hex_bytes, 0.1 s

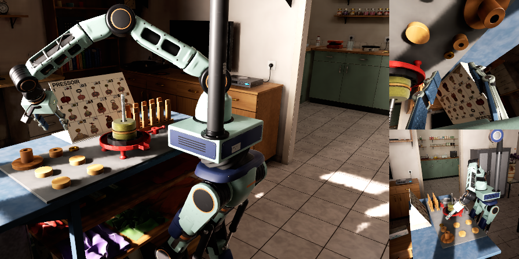R -532 404 1190, -1 76 65, -100 1 -3, 66. Base. Camera 1363, 0 33 94, 100 -1 0

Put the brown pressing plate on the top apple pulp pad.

8619477E878E81A781862800800800
